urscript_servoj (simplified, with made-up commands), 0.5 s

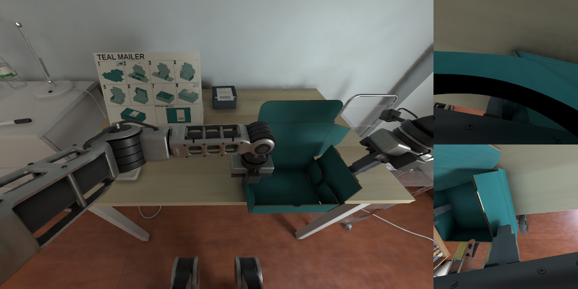R joints 56 91 -63 115 107 -76 21, 333 -350 872, 0 34 -94, 0 -94 -34, 0. L joints 67 -3 -90 83 66 -88 86, 364 -96 756, 1 0 -100, 1 -100 0, 9. Torso joints 344. Base. Head 0 48. Camera 118 1 1215, 67 0 -74, 0 -100 0
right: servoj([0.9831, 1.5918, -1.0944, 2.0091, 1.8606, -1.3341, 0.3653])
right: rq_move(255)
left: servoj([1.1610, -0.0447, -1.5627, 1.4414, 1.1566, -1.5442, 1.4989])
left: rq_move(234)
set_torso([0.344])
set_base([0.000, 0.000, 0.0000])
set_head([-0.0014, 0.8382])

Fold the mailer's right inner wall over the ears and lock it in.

right: servoj([0.9519, 1.5876, -1.1227, 1.9484, 1.9470, -1.2715, 0.2695])
right: rq_move(162)
left: servoj([1.1485, -0.0472, -1.5735, 1.4235, 1.1511, -1.5293, 1.4866])
left: rq_move(240)
set_base([0.000, 0.000, -0.0003])
